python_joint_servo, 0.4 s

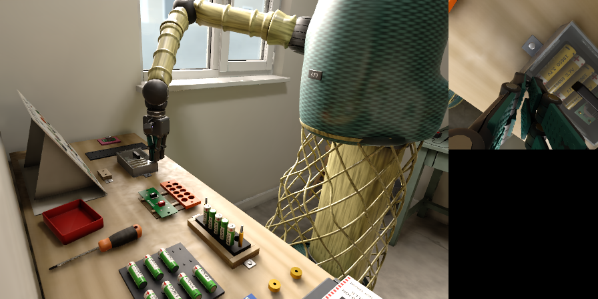R joints 105 43 46 110 -92 -54 -155, 674 -229 59, 2 0 -100, 63 -78 1, 7. Torso joints 747. Base. Camera 872 729 484, -41 -83 -38, -91 42 6
arm.servo_j([1.826, 0.755, 0.797, 1.921, -1.611, -0.943, -2.706])
arm.gripper.move(0.007)
torso.move(0.747)
base.move(0.000, 0.000, 0.000)

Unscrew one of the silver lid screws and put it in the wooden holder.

arm.servo_j([1.826, 0.751, 0.794, 1.918, -1.613, -0.944, -2.880])
arm.gripper.move(0.000)
